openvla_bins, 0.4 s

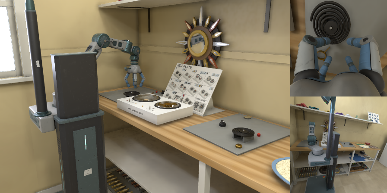R -80 -89 1995, 1 97 24, -13 -24 96, 72, tips 0 -46 157, 45 0 157, 0 46 157, -45 0 157. Base. Camera 505, -2 -97 -25

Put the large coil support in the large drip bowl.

197 134 133 128 92 117 115 128 128 128 128 128 128 128 128 128 128 128 128 128 128 128
